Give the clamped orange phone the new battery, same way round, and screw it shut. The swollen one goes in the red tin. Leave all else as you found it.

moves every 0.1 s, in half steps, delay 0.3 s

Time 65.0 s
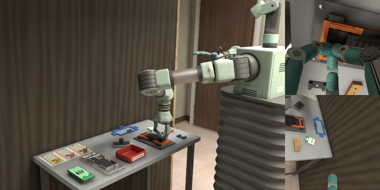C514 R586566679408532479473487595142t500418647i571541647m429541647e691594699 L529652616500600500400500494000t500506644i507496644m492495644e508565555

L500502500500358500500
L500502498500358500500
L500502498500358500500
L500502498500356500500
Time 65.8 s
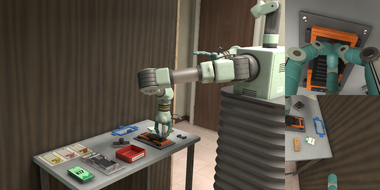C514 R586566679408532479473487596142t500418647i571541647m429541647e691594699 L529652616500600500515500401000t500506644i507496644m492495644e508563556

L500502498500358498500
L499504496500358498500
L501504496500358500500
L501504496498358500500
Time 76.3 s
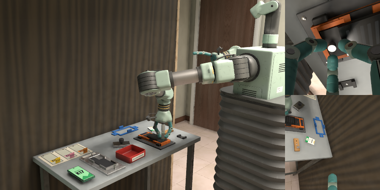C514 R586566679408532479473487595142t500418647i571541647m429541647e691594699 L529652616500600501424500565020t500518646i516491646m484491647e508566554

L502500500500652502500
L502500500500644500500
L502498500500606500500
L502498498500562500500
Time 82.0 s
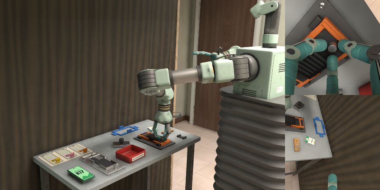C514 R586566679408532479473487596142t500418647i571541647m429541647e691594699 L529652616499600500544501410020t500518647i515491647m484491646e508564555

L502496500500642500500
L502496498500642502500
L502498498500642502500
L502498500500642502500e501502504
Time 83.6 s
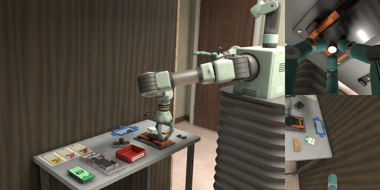C514 R586566679408532479473487596142t500418647i571541647m429541647e691594699 L528652616500600500463500593020t500518646i515491647m484491646e508567553

L502502498500556500500t500501500
hold
hold
L502496500t500499500
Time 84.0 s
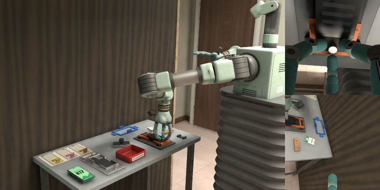C514 R586566679408532479473487596142t500418647i571541647m429541647e691594699 L529653616501600500519500598021t500519647i515491647m484491646e508568553

hold
hold
hold
L504496499
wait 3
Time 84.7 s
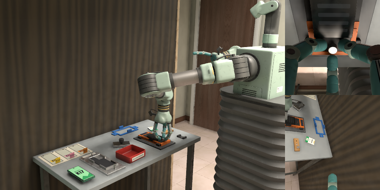C514 R586566679408532479473487595142t500418647i571541647m429541647e691594699 L529653616501600500525500597020t500518647i515491647m484491646e508568553

L500500500t500495500i496502500m503502500
L500502498i496503500
Lt500494500i496503500m504502500
L502500498500494500500t500495500i495503500m504502500
L502498498500456500500t500499500
L502498498500412500500t500497498i497501498m502501499
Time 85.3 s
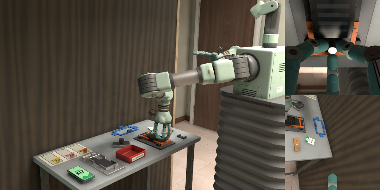C514 R586566679408532479473487596142t500418647i571541647m429541647e691594699 L529653616501600500525500597014t500514647i513493647m486492646e508568554

L502498498500376500500t500493496i492504495m506504496
L502498498500358500500t500489494i487506492m511507493
L502498498500352500500t500488494i486507491m512508492e499494506
L502496498500352500500i486507492
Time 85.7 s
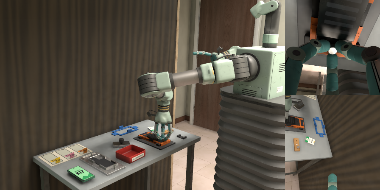C514 R586566679408532479473487596142t500418647i571541647m429541647e691594699 L529653616501600500489500599010t500513647i511494647m488493646e508568553

L502496500500352500500
L502496500500352500500
L502496500500350500500m511508493
L502496500502350500500
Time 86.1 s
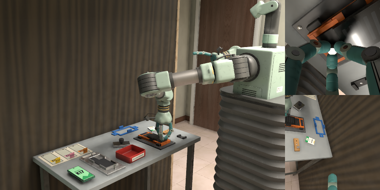C514 R586566679408532479473487596142t500418647i571541647m429541647e691594699 L529653616500600501427500568008t500512646i510494646m489493646e508567553

L502496500502350500500
L502496500502352500500
L502498500500352498500
L502498500500352498500e498490510
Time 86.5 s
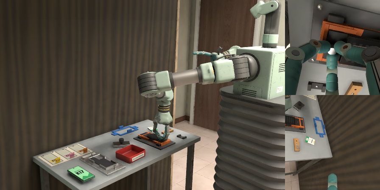C514 R586566679408532479473487595142t500418647i571541647m429541647e691594699 L529653616500600501401500483008t500511646i510494646m489493646e508567553

L502498500500350498500
L502498500500350500500
L502496500500350500500
L500496500500352500500
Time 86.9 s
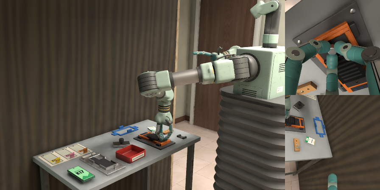C514 R586566679408532479473487595142t500418647i571541647m429541647e691594699 L529653616500600501445501417008t500512646i511494646m489493646e508566554

L500496500500352500500
L500498500500360500500
L500496500500396500500
L500494498
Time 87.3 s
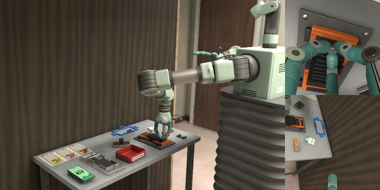C514 R586566679408532479473487596142t500418647i571541647m429541647e691594699 L529653616499600500523500403008t500512646i511494646m489493646e508565555

L500492498
L500490498
L502486498500498500500t500491496i489506494m509507495
L502484498t500493497i491505495m507506496
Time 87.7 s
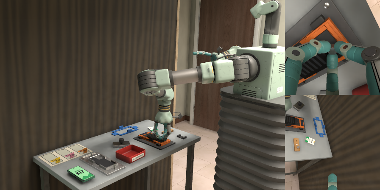C514 R586566679408532479473487595142t500418647i571541647m429541647e691594699 L529653616499600500563500422008t500512646i510494646m489493646e508565555

L502480498
L502480498
L504482497t500492496
hold
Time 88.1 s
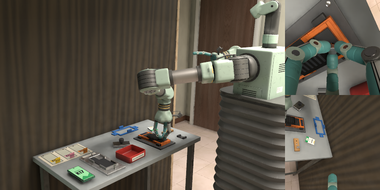C514 R586566679408532479473487596142t500418647i571541647m429541647e691594699 L528651616499600500564500423009t500512647i510494646m489493646e508564555

hold
hold
L502498500
hold
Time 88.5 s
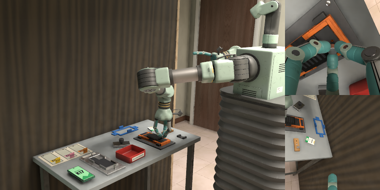C514 R586566679408532479473487595142t500418647i571541647m429541647e691594699 L529649616499600500564500423009t500512647i510494646m489493646e507562555

L503490506500510500500
L505476519500530500500
L508464541500560500500
L512462567500592500500
L518470590500614500500
L520480606500626500500
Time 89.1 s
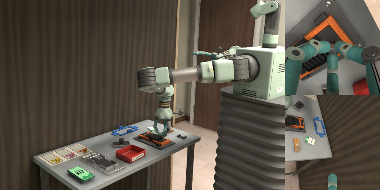C514 R586566679408532479473487595142t500418647i571541647m429541647e691594699 L529646618499600500553500415009t500512647i510494646m489493646e507561557

L522492616500632500500t500491496i490506494m509507495
L522504618500634500500t500490495i489507493m510508494
L523516614500634500500t500489494i487508492m512508493
L520530604500634500500
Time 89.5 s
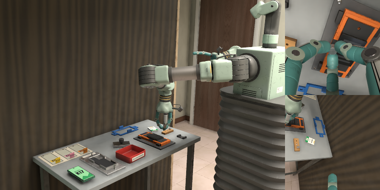C514 R586566679408533479474487596142t500418647i571541647m429541647e691594699 L531643634499600500491500400009t500512647i510494646m489493646e509562571

L517540586502622500500
L513552561502604500500
L508546537502574502500
L505530517502542502500
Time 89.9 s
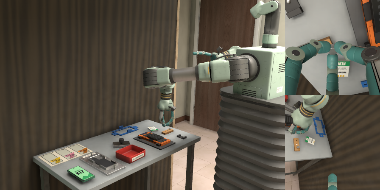C514 R586566679408532479473487596142t500418647i571541647m429541647e691594699 L534647651500600499427500432008t500512646i510494646m489493646e515568587

hold
hold
hold
hold
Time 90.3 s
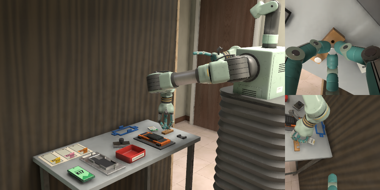C514 R586566679408532479473487596142t500418647i571541647m429541647e691594699 L535653656500600500409500458008t500512646i510494646m489493646e519573591

L502496498500500500500
hold
L499500496
L499508494
L499514492500500498500
L499514494
L499512496
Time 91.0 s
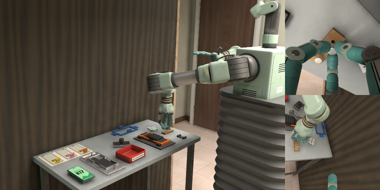C514 R586566679408532479473487596142t500418647i571541647m429541647e691594699 L535654656500600500409500459008t500512646i510494646m489493646e519574591

L500508498500500500500
hold
L502502498
hold
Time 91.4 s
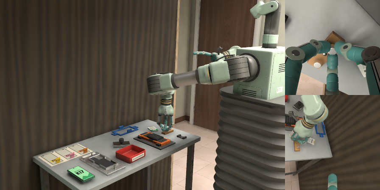C514 R586566679408532479473487596142t500418647i571541647m429541647e691594699 L535656656501600500409500459008t500512646i510494646m489493646e519576590

hold
hold
hold
hold
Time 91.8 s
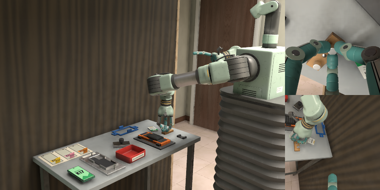C514 R586566679408532479473487596142t500418647i571541647m429541647e691594699 L535657656500600500409500459008t500512646i510494646m489493646e519576591

hold
hold
L499498496
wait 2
L502496498t500495498i494504497m506505497
L502494498t500501500i499500500m501500500
Lt500502500i501499500m499499500
L502492498t500502500i502499500m498499500
L502488498t500503499i503498499m497498499
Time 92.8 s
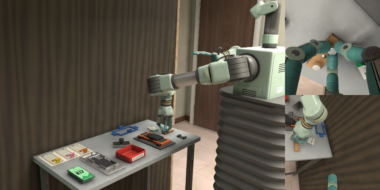C514 R586566679408532479473487596142t500418647i571541647m429541647e691594699 L535657656500600500409500459008t500512646i510494646m489493646e519576590

L499480496502502502500t500499500i500500499m500500499
L497470490507514509500t500508500i507496500m493496500
L493458481515528518500t500516501i514492501m486492501
L484452464523550531500t500524500i521488501m479488501
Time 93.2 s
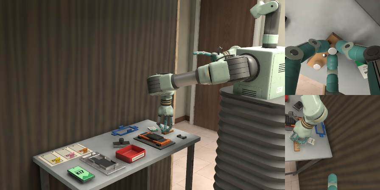C514 R586566679408532479473487596142t500418647i571541647m429541647e691594699 L535656656500600500409500459015t500515646i513493646m486492646e519575590

L478450447529568544500t500524500i522487501m478488501
L467456430529578556500i516491500m485492500
L461460417528580565500
L456470410523580571500t500503500
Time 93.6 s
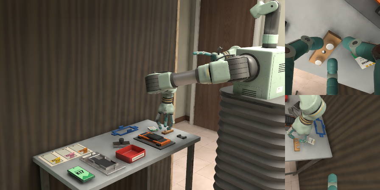C514 R586566680408532479473487596142t500418647i571541647m429541647e691594699 L533650653490599509403493475050t500534647i528484647m471483647e514572582

L454476408520576576500m499499500
L456486412513572583500
L459496419509566584500
L468508434505554576500
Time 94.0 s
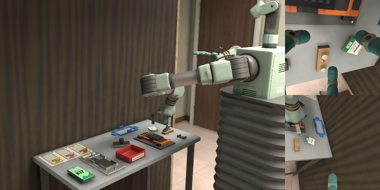C514 R586566679408532479473487595142t500418647i571541647m429541647e691594699 L526644641466588533410460514075t500546647i540477647m460477647e510572562

L476518451503540562500
L487516470502526540500
hold
hold
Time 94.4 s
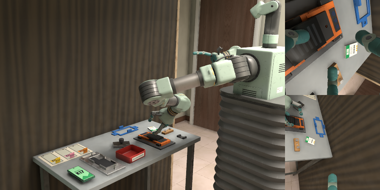C514 R586566679408532479473487595142t500418647i571541647m429541647e691594699 L519643630448569550440429537076t500546647i540477647m460477647e510576549

hold
hold
hold
L502508500502498502500
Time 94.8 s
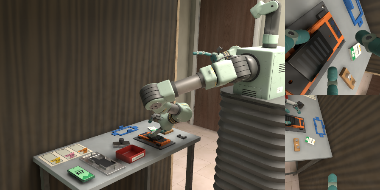C514 R586566679408532479473487595142t500418647i571541647m429541647e691594699 L517645626443559557458420542076t500546647i540477647m460477647e511578544

L504518501e503512518
L505524503
L502524502
L502518502
L502514498t500495500i496502500m504502500
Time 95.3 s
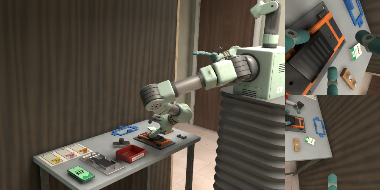C514 R586566679408532479473487595142t500418647i571541647m429541647e691594699 L517647626443559557458419541076t500546647i540477647m460477647e512579545

L502508498i495502500
L502506498t500495500i495502500m504503500
Lt500495500i495503500m504503500
L502502500t500497499i498502499m502502499
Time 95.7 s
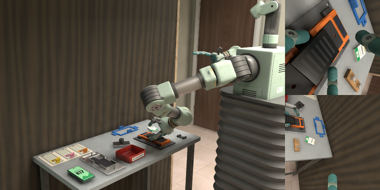C514 R586566679408532479473487596142t500418647i571541647m429541647e691594699 L517651627442558557458419541072t500544647i539478647m462478647e512581547

Lt500494498i493504498m507504498
Lt500491498i488506497m512506497
L502496500t500490497i486508496m514507496
L502494500t500493499m514506497
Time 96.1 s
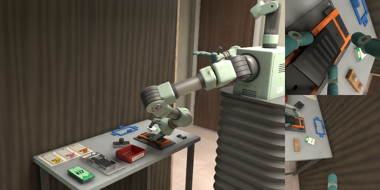C514 R586566679408532479473487595142t500418647i571541647m429541647e691594699 L517652627442558557458419541063t500538646i535481647m465481646e512582547

L502488500t500507502i499497501m502497501
L500484500
L500480500t500508502m502495501
L502476498i497497500
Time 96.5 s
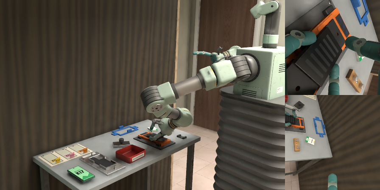C514 R586566679408532479473487595142t500418647i571541647m429541647e691594699 L518651627443559557458419541052t500528644i534485646m467485645e512581547

L502470498m503499500
L502466498i496499500
Lm504501500
L504484499i496502499
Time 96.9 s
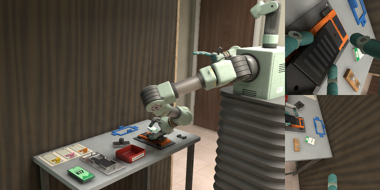C514 R586566679408532479473487596142t500418647i571541647m429541647e691594699 L517649627443559557458419541062t500537647i535480647m466480647e512580546

Li495502499m505502499
Li495503499
L502496498i495502499
Li494502499m506502499
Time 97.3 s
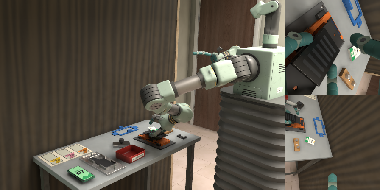C514 R586566679408532479473487595142t500418647i571541647m429541647e691594699 L517645627442558557458419541063t500538647i534479647m466479648e511579545

Li494502499
hold
L496494499i493502498m506502498
L475486498500496500500i493502498
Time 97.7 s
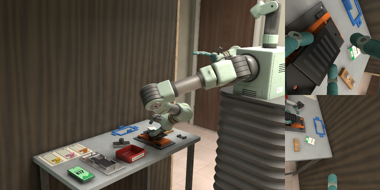C514 R586566679408532479473487596142t500418647i571541647m429541647e691594699 L517645627442558557458419541062t500538647i534480647m466480647e511579545

L446478494500490500500i493502498m507502498
L412476491498484500500
L385480487498478498500i493502499
L367486488498474498500m508501499e490456485
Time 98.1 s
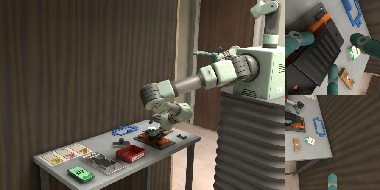C514 R586566679408532479473487595142t500418647i571541647m429541647e691594699 L515644627442558557458419541061t500538647i534481647m466481647e511577544

L358490485500472498500i492501499e493464493
L356496485500472500500e494472499
L354498486500472500500m509502499e495480507
L356502485500474500500e495486519
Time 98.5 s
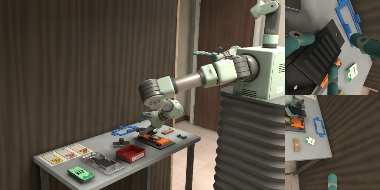C514 R586566679408532479473487595142t500418647i571541647m429541647e691594699 L497642625436560549453420536060t500538647i534482647m466481646e510570541

L356506485500474500500i491501499
L356512485500474500500m509501498
L358518485502472502500i490501498
L364524486502472502500
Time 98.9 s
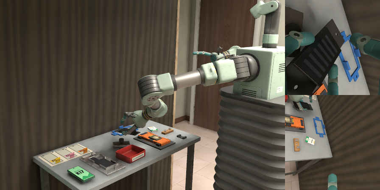C514 R586566679408532479473487596142t500418647i571541647m429541647e691594699 L476642623430560540448420530060t500538647i534481647m466481647e509568541

L379532488502474502500m510501498
L407538490500478502500i490501498
L436542493500482502500
L467538495
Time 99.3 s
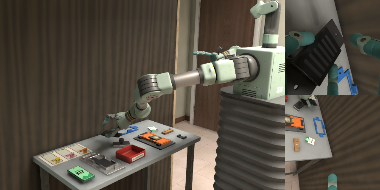C514 R586566679408533479473487596142t500418647i571541647m429541647e691594699 L450646620425559528444420520060t500538647i534481647m466481647e509570549

L488532498500494502500i489501498
L498522498m511501498
L502516500
L502510500
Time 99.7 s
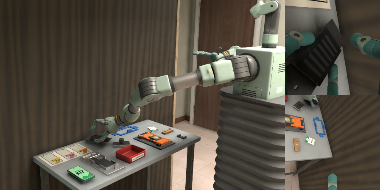C514 R585566679408533479473487596142t500418647i571541647m429541647e691594699 L439653619422559521443419515060t500538647i534481647m466481647e510575556

L504506499
hold
L504500497i488501497m512501497
hold
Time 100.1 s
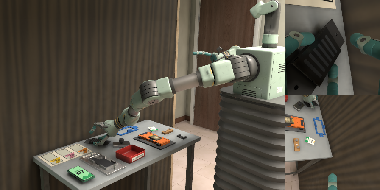C514 R586566679408533479473487595142t500418647i571541647m429541647e691594699 L439656619422558521443419514060t500538647i534481647m466481647e511577558

hold
hold
hold
L504496499m513501498
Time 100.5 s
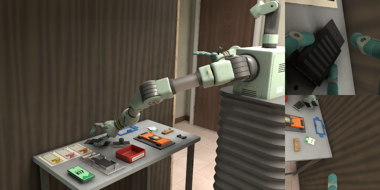C514 R586566679408533479473487595142t500418647i571541647m429541647e691594699 L439657619422558521443419514060t500538647i533481646m466481647e511577558

Li488501498
hold
Li487501498
Lm514501497
Lm514502497
hold
Lt500504500i490499498m510500498
Li491498498
Lm510499498
Li492498498m509499498
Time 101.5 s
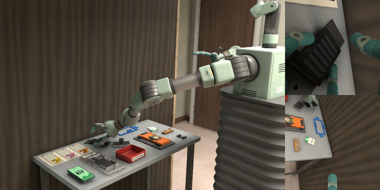C514 R586566679408532479473487595142t500418647i571541647m429541647e691594699 L439657619422558521443419514061t500538647i533481647m466481647e511577558

Lt500504500i495496498m506498498
L504494499t500505500i497495499m503496498
L504492499i498495499m502496498
L504490499i499495500m501496499
L502490500i500496500m500498500
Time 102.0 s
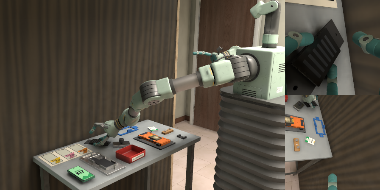C514 R586566679408532479473487595142t500418647i571541647m429541647e691594699 L439657619421558521443419514065t500543647i534480646m466479646e511577558

L502490500i501497500m499499500
L502488498i502498500
L502484498m498500501
L506476499t500495500i497504501m503505501
